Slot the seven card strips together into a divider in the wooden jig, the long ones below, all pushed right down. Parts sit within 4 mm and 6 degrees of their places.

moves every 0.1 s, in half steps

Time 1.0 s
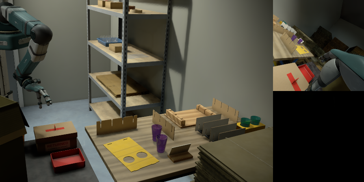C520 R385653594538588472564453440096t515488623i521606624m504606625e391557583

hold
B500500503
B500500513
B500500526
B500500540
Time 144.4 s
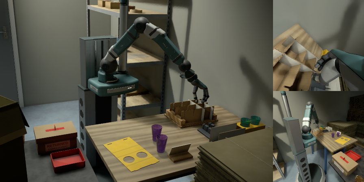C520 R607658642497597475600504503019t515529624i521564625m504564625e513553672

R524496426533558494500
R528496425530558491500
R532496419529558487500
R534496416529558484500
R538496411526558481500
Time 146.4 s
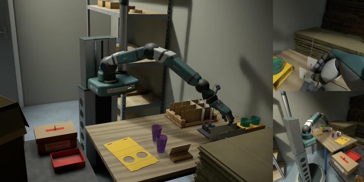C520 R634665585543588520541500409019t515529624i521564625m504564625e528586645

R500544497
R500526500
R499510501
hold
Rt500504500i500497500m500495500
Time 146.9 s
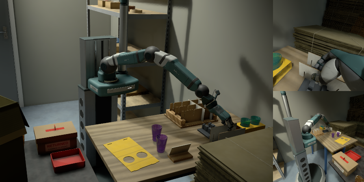C520 R634671585543588520541500409019t515529624i521564625m504564625e529590644

hold
Ri500497501m500495500
Rt500504500i500496500m500495499
Rt500504500i500496500m500495500
Ri500494500m500495500
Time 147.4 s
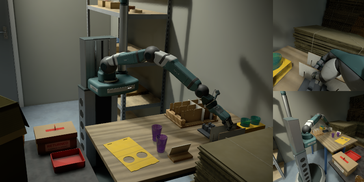C520 R634671585543588520541500409009t516534624i521559625m504558625e529590644

Rt500504500m500496500
Rt499504500i500495500m500495500
Ri500494500
Rt500501500i500498500m500499500
R500500500500500500500t501505498i499497498m500499498
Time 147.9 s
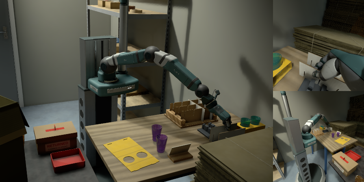C520 R634671585543588520541500409001t515537625i522553626m504553626e529590644

Rt501509497i499495497m500498498
R500498500t501511496i499495497m500497498
R500480500i499494497m500496498
R500462500
R500444500
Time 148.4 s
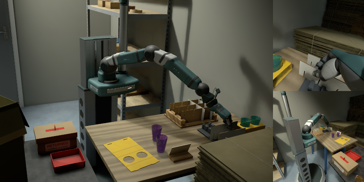C520 R634668585543588520541500409000t515539624i520553625m504553625e529588644

R499440499
R500446500
R500462500
R500480500
hold
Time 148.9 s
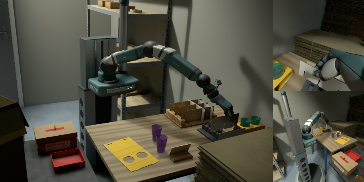C520 R634656585543588520541500409000t515539624i520553625m504553625e527582646

hold
hold
R474502510497496503500t501508498i500494498m501496499
R444502522494492508500t500507498m501497499
R415500532491490511500i500495498
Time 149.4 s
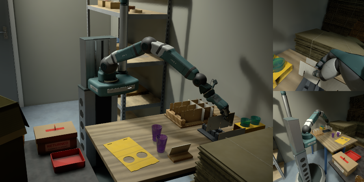C520 R626657588540590518544499410000t515539624i521553625m504553625e524577647

R401502537491488514500t500507498
R396504541489486515500t500506498
R395504542488484517500
R395506545488482517500i500496499
R398510545488482517500
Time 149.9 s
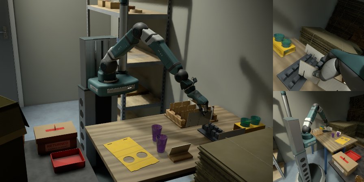C520 R602658597528595514555496416000t515539624i521553625m504553625e511558653

R401520546487482515500
R406532543488482514500
R434548531491488511500
R465558516494492508500
R491546502492484512500
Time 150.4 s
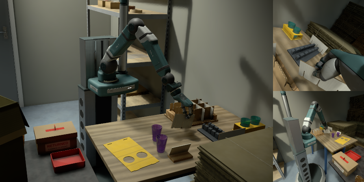C520 R582669606516598507566495425000t515539624i521553626m504553625e505552656

R502522496487474518500
R509504492481466520500
R510504491478462520500
R513506488477460519500
R515504489475460517500
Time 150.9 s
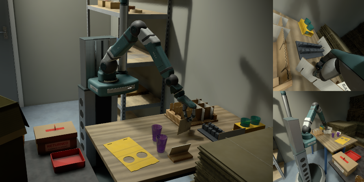C520 R584671603500600493585496447000t515539624i521553626m504553625e508555655

R512504492473460514500
R513504493471460513500
R513506493470460512500
R516506494468462510500
R516508496467462509500
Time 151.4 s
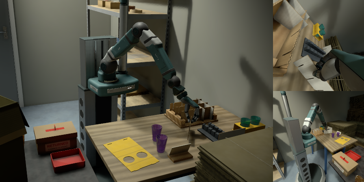C520 R587672600496593463599498484000t515539624i521553626m504553625e511558655

R514508498466464507500
R513508496463466504500
R511510498463468501500
R513512499460470498500t501506499
R511512500462472497500
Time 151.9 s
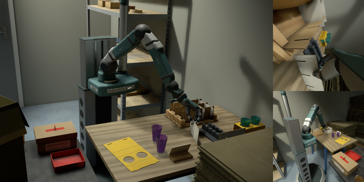C520 R591674599509576435599500514000t515538624i521553625m504553625e514560654

R508508500468480497500
R506506500476486498500
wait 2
R500502500500500500500
hold
R500496500t502508497
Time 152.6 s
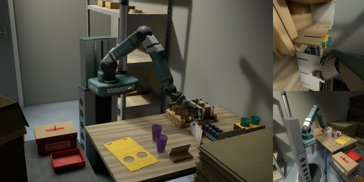C520 R593674598516566426597501522000t515538625i521553625m504553625e516563654

R499472499t503513495i499492497m500495498
R500442500t503516494i499491496m500494497
R501412507t502516494i499490496
R501398518500498500500
R503398538500494500500
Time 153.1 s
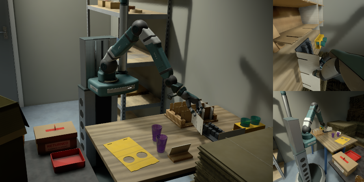C520 R593661599516566427597501523000t516539624i521553625m504552625e508553659

R503408560501492499500
R502430582504488499500
R502452596504486499500
R497472606504484499500
R493488610506484500500
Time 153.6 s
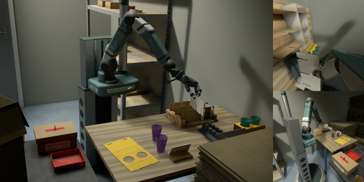C520 R593642621525567430594500533000t516539624i521553625m504552625e497543672

R488496611506484500500
R484500613507484499500
R480506611507484499500
R477512602506484500500
R481524574503488500500
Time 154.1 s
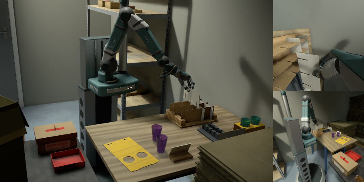C520 R589643649535570438589497546000t516539624i521553625m504552625e489539681

R490530545503492500500
R496524520
hold
R499504501
R500502500
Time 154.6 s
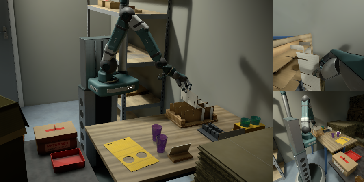C520 R588647655537571440587497549000t516539624i521553625m504552625e491539682

hold
hold
R500508500497498503500
R500516500496496504500
R500520500496496504500
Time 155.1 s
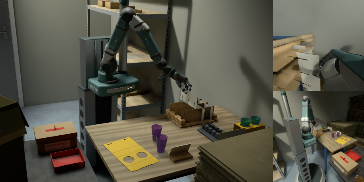C520 R588649655536571439586499550000t516539624i521553625m504552625e492540681

R500520500
R500522500
R500526500
R499536499
R497546500t501516494m500495498
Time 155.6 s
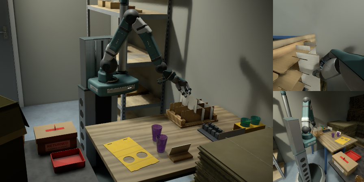C520 R588656654536570439586500551000t516539624i521553625m504552625e498542680

R500546500
R500538500
R499540499
R499546499
R500544500
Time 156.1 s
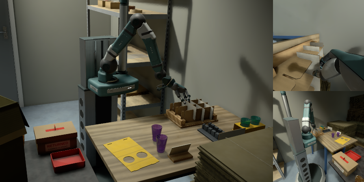C520 R588667654536570439586500551000t515539624i521553625m504552625e508548678

R500534500
R499520501
hold
R500504500500500500500
hold
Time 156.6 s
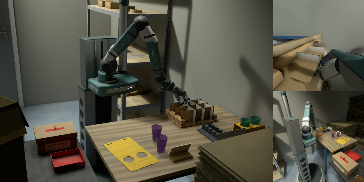C520 R588672654536570439586500551000t515539624i521553625m504552625e512551677

hold
R499504499t501513495i500492497m501496498
Rt500506498i500497499m500498499
Rt500499500i500501500m500501500
Rt500497500i499503500m500503500
Rt500496500i500505500m500505500
Rt500493500i500509500m500509500
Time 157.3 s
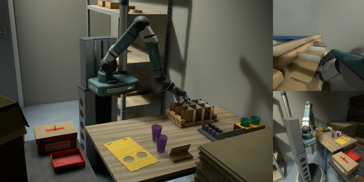C520 R588672654536570439586500551004t515536624i520555625m504556625e512551677

Ri501509500m500507500
Rt500497500i501509500
R499498499t500498500i501508500m500503500
R499478499t501498500i501508500m500503500
R500452497500500500500
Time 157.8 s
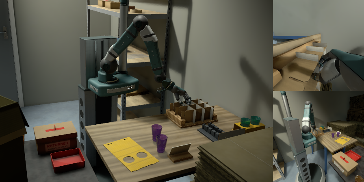C520 R588671654536570439586500551018t515531624i521566625m504563625e511550677

R512436481510510505500i500502500
R527438461522522509500t500499500i500497500
R539456442533534513500i499496500
R544476432541542512500i500496500
R545490428541548509500
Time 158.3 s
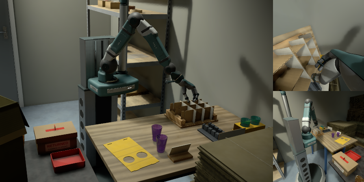C520 R595659643515586452596498527020t515529624i521565625m504564625e504546676

R545494425539548504500
R545494425538550500500
R545494425538550497500
R546494423536552494500
R547496418534552490500
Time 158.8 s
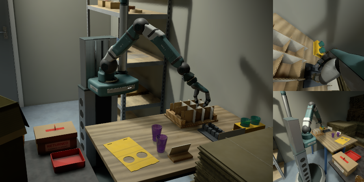C520 R605658627501598478599496485019t515529624i522564625m504564625e512553667

R550496416532552487500
R553496413532552484500
R555496409529552481500
R556498405528550477500
R556498405524548475500
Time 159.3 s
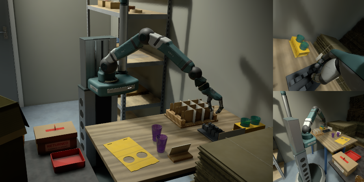C520 R621657603513599506578493437019t515529624i522564625m504564625e520566656

R555498403522544474500
R555498403518540472500
R552500403515538472500
R551504404512534472500
R546508408511530474500
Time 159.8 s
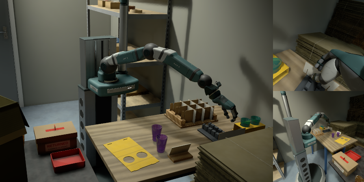C520 R636657579538591513550491414019t515529624i522564625m504564625e528586644

R534518431508522479500
R520528457503512486500
R509522481
R505512493499502496500
hold
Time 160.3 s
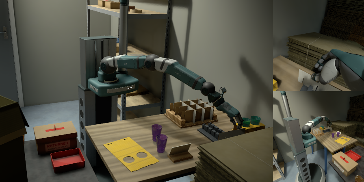C520 R640661571547588512542490410019t515529624i522564625m504564625e530601640

hold
hold
R500522497
R500542497501502499500
R501554499
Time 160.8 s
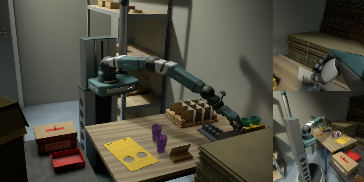C520 R640665571547587512541490410019t515529624i522564625m504564625e531603639

R501544499
R500526500
hold
hold
Rt500504500i500496500m500495500
hold
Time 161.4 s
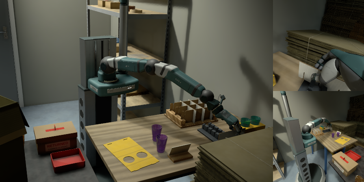C520 R640671571548587512541490409019t515529624i522564625m504564625e531607639

Rt500504500m500495500
Rt500504500i500496500m500495500
Rt500504500i500496500m500495500
Rt500504500i500496500m500495500
Rt500504500i500496500m500495500
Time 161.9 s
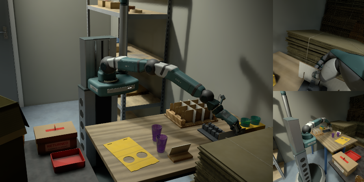C520 R640671571548587512541490409006t516536624i522558625m504556625e531607639

Rt500504500i500496500m500495500
Rt499504500i500496500
Rt499500500i500495500m500499499
Rt500504499i499499500m501498499
Rt501508497i499497498m501497498
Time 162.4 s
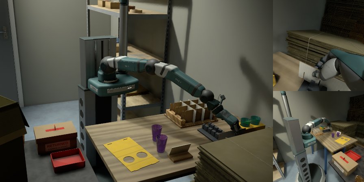C520 R640671571548587512541490409000t515537625i522553626m504552626e531607639

Rt501512495i499496497m501496498
Rt501511496
R500496500i500494498m500495498
R500480500
R500462500
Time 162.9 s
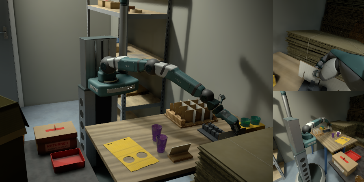C520 R640670571548587512541490409000t516539624i521553625m504552626e531606639

R500444500
R500438500
R500446500
R500462500
R500482500
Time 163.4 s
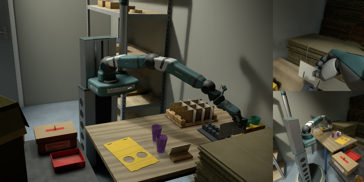C520 R640657571548587512541490409000t516539624i522553625m504552626e530600640

hold
hold
R475500515497498503500
R446500530495494507500t501509497i499496498
R420498546494492511500t501508497m500496498
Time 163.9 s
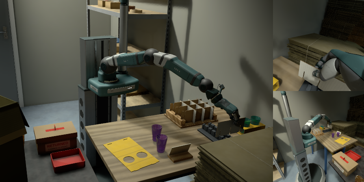C520 R636657574546588511543489410000t516539624i521553625m504552626e527589641

R409502554492490512500t501508498
R403506560492490512500t500507498i500496499
R401504561492488512500m500497499
R403502560492488515500i500496499
R403504560492488515500
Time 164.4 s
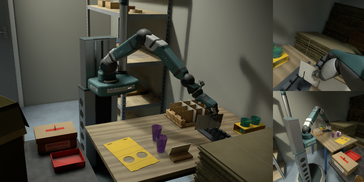C520 R611657588536593508552487416000t516539624i521554625m504552626e515564649

R403506560492488515500
R404510561491486514500
R406518560491486514500
R413530556492488512500
R437546541494490508500t500506498
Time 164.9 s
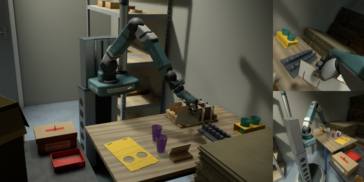C520 R586661603525597504563487423000t516539624i521554625m504552626e504551657

R465558524495492507500
R490546507492486512500
R502524496485476519500
R507508490479468522500
R509506489478466523500
